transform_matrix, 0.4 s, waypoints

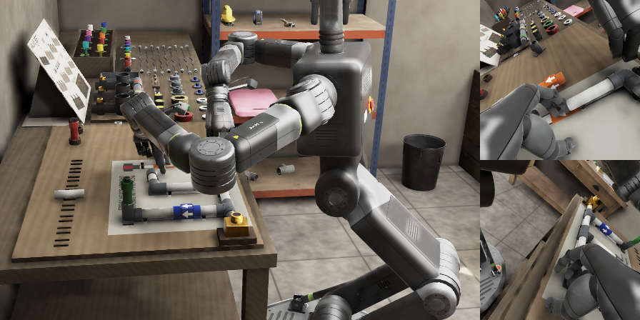R 291 93 896, 0 0 -100, -43 90 0, 42, tips 15 18 124, 24 75 125, -2 76 125, -10 40 66, -21 39 60. L 427 220 890, -19 -10 -98, -44 90 0, 40, tips 15 -18 124, 31 -70 125, 6 -76 125, -10 -40 66, -21 -39 60. Base. Camera -215 1700 1571, 26 -89 -38, -96 -29 2
right matrix: -0.900 -0.435 -0.004 0.291 -0.435 0.900 0.002 0.093 0.003 0.003 -1.000 0.896; gripper: 0.042; thumb: 0.015 0.018 0.124; index: 0.024 0.075 0.125; middle: -0.002 0.076 0.125; ring: -0.010 0.040 0.066; little: -0.021 0.039 0.060
left matrix: -0.875 -0.444 -0.191 0.427 -0.434 0.896 -0.096 0.220 0.214 -0.001 -0.977 0.890; gripper: 0.040; thumb: 0.015 -0.018 0.124; index: 0.031 -0.070 0.125; middle: 0.006 -0.076 0.125; ring: -0.010 -0.040 0.066; little: -0.021 -0.039 0.060
base: 0.000 0.000 0.000

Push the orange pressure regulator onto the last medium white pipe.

right matrix: -0.905 -0.425 -0.002 0.287 -0.425 0.905 -0.001 0.091 0.002 0.000 -1.000 0.896; middle: 0.005 0.076 0.125
left matrix: -0.881 -0.433 -0.189 0.430 -0.423 0.901 -0.091 0.221 0.209 -0.001 -0.978 0.891; gripper: 0.042; index: 0.026 -0.075 0.126; middle: 0.006 -0.075 0.125
